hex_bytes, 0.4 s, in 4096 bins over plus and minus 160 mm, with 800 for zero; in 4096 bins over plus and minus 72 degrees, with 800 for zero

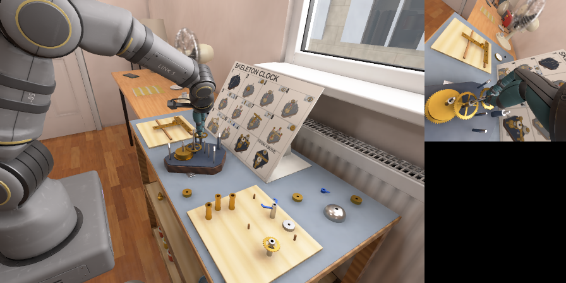R -36 328 641, 0 100 0, 3 0 100, 3, tips 13 29 105, 20 42 106, 5 48 106. Base. Camera 428, 0 50 87, 100 -1 0

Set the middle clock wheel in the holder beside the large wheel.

8067FF8FF800800800FFE800800800800800800800800800800800800
